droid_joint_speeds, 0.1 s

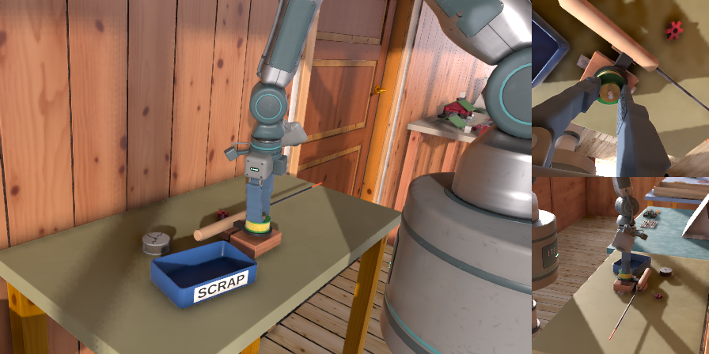R joints -3 44 122 -32 14 -161, 480 -10 82, 3 -13 -99, 26 -96 13, 32. Torso joints 318. Camera 1 755 466, 50 -80 -32, -82 -56 11

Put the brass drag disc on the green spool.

[-0.01, 0.00, 0.00, 0.01, 0.00, 0.00, 0.56, 0.000]
